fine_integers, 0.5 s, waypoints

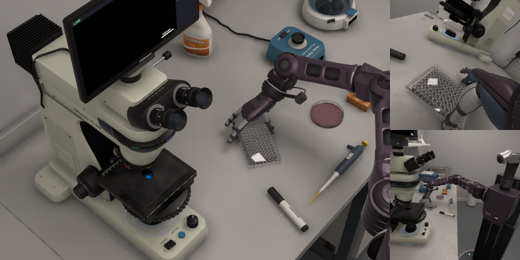R 266 -551 17, -3 26 -97, 96 26 4, 81, tips 5 -6 103, 21 113 89, 2 83 105, -12 82 102, -30 101 74. Camera 453 492 1298, -2 -64 -77, -100 5 -2
26647,-55147,1724,-17835,-23465,-2874,8060,495,-635,10315,2106,11322,8892,221,8347,10529,-1178,8211,10217,-3045,10144,7401

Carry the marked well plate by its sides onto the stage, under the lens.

26671,-55167,4896,-17801,-23549,-3096,7651,950,2893,10539,2098,11327,8887,383,6318,10348,-1055,6293,10233,-3038,10149,7396
